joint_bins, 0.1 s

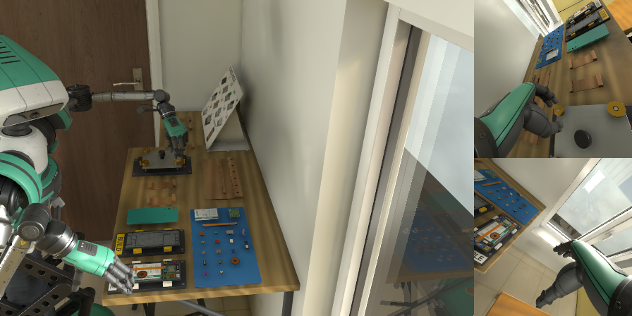R joints -4 46 60 135 71 -109 5, 323 -435 1028, 0 0 -100, 100 0 0, 96, tips 15 -12 123, 21 106 124, 4 106 125, -13 107 122, -28 104 102. L joints 64 81 -52 97 113 -68 -52, 486 350 939, 2 0 -100, -47 88 -1, 36, tips 15 -21 125, 24 -72 126, 6 -73 125, -10 -40 66, -21 -39 59. Torso joints 222. Base. Camera 507 -1190 1761, 13 87 -48, 99 -13 3

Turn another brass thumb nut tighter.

128 128 128 128 128 128 128 255 128 128 128 128 128 128 128 128 128 128 128 128 128 128 128 124 145 127 139 132 140 136 97 128 128 128 128 128 128 128 128 128 128 128 128 128 128 128 128 128 128 128
